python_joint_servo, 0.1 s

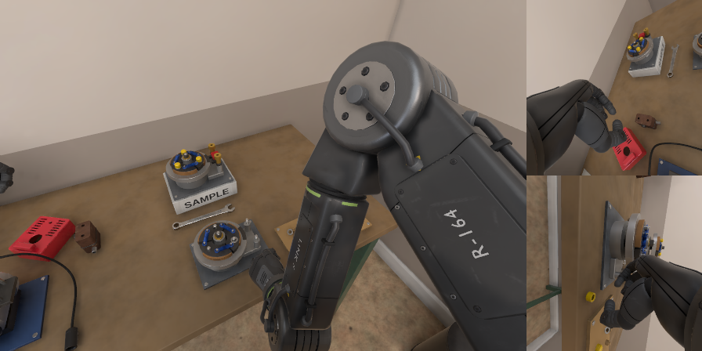R joints 115 -12 -147 137 25 -81 103, 383 -36 42, 57 -40 -72, 57 82 -1, 13, tips 14 21 91, 14 58 91, 5 37 63, -8 34 56, -18 33 50. L joints 122 99 -101 113 95 -73 -2, 419 432 246, 0 0 -100, -95 31 0, 4, tips 15 -27 91, 15 -51 91, 6 -36 63, -8 -34 55, -18 -33 50. Torso joints 673. Base. Camera 135 0 549, 73 -2 -68, -3 -100 0
right.servo_j([2.012, -0.215, -2.560, 2.387, 0.437, -1.415, 1.803])
right.gripper.move(0.013)
right.move_thumb(0.014, 0.021, 0.091)
right.move_index(0.014, 0.058, 0.091)
right.move_middle(0.005, 0.037, 0.063)
right.move_ring(-0.008, 0.034, 0.056)
right.move_little(-0.018, 0.033, 0.050)
left.servo_j([2.125, 1.720, -1.763, 1.974, 1.663, -1.280, -0.035])
left.gripper.move(0.004)
left.move_thumb(0.015, -0.027, 0.091)
left.move_index(0.015, -0.051, 0.091)
left.move_middle(0.006, -0.036, 0.063)
left.move_ring(-0.008, -0.034, 0.055)
left.move_little(-0.018, -0.033, 0.050)
torso.move(0.673)
base.move(0.000, 0.000, 0.000)

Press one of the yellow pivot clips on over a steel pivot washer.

right.servo_j([2.047, -0.196, -2.535, 2.411, 0.455, -1.405, 1.787])
right.gripper.move(0.014)
right.move_index(0.014, 0.058, 0.092)
right.move_middle(0.005, 0.037, 0.062)
right.move_little(-0.018, 0.034, 0.049)
left.servo_j([2.155, 1.705, -1.757, 1.960, 1.675, -1.314, -0.030])
left.move_thumb(0.015, -0.028, 0.091)
left.move_middle(0.006, -0.036, 0.062)
left.move_little(-0.017, -0.033, 0.049)
torso.move(0.662)
